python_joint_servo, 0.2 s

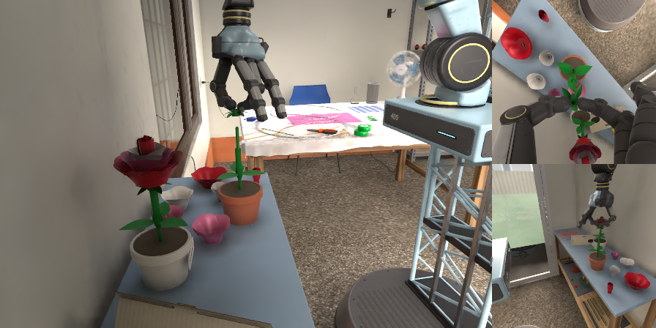R joints 16 17 22 114 -4 46 -119, 637 50 1077, 6 7 -100, -59 80 2, 11, tips 0 -18 158, 30 106 170, 0 16 160, -30 105 171. Torso joints 510. Camera 721 787 1213, -13 -93 -34, -99 15 -4
arm.servo_j([0.271, 0.302, 0.382, 1.990, -0.066, 0.802, -2.070])
arm.gripper.move(0.011)
arm.move_thumb(0.000, -0.018, 0.158)
arm.move_index(0.030, 0.106, 0.170)
arm.move_middle(0.000, 0.016, 0.160)
arm.move_ring(-0.030, 0.105, 0.171)
torso.move(0.510)

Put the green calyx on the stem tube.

arm.servo_j([0.273, 0.304, 0.382, 1.996, -0.065, 0.795, -2.074])
arm.gripper.move(0.000)
arm.move_thumb(0.000, -0.016, 0.157)
arm.move_middle(0.000, 0.013, 0.158)
